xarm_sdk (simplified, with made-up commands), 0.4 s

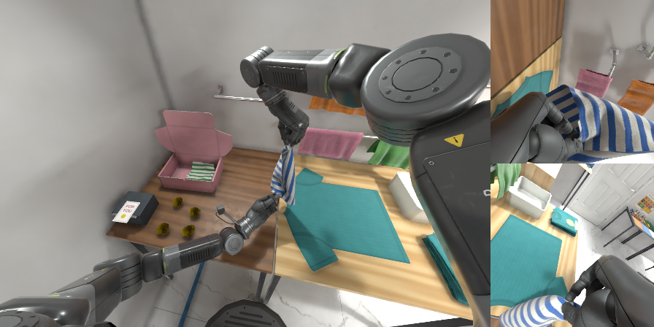R 515 -60 1130, 0 0 -100, -33 -95 0, 0, tips 16 40 122, 16 55 123, 7 45 63, -10 43 56, -22 42 51. L 465 -50 932, 29 -74 60, -84 10 53, 0, tips 14 -40 125, 17 -51 126, 6 -45 63, -10 -43 56, -22 -41 51. Base. Head 8 42. Camera 82 13 1435, 72 10 -68, 14 -99 0
right.set_servo_cartesian([514.7, -60.0, 1129.6, -179.9, -0.1, -19.0])
right.set_gripper_position(0)
right.move_thumb(15.7, 39.9, 122.0)
right.move_index(16.5, 54.8, 123.2)
right.move_middle(6.7, 45.1, 62.8)
right.move_ring(-10.4, 42.8, 56.2)
right.move_little(-22.0, 42.1, 51.1)
left.set_servo_cartesian([464.8, -50.0, 931.8, 41.3, -36.7, 55.5])
left.set_gripper_position(0)
left.move_thumb(13.9, -40.0, 125.3)
left.move_index(16.6, -51.3, 125.6)
left.move_middle(6.4, -44.9, 63.0)
left.move_ring(-10.4, -43.2, 55.7)
left.move_little(-21.8, -41.4, 51.1)
base.move(0.0, 0.0, 0.0)
head.move(8.0, 42.1)

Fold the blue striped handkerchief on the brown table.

right.set_servo_cartesian([516.3, -60.8, 1128.8, -179.9, -0.2, -19.0])
right.move_thumb(15.7, 41.5, 121.3)
right.move_index(16.5, 52.6, 122.6)
right.move_middle(6.6, 45.2, 62.8)
right.move_ring(-10.6, 42.9, 56.3)
right.move_little(-21.5, 41.5, 51.8)
left.set_servo_cartesian([446.7, -52.3, 941.1, 41.1, -45.1, 66.7])
left.move_thumb(16.1, -54.2, 120.7)
left.move_index(18.3, -40.2, 122.0)
left.move_middle(6.4, -44.9, 62.9)
left.move_ring(-10.6, -43.5, 55.3)
left.move_little(-21.3, -41.4, 51.2)
base.move(0.1, 0.0, 0.0)
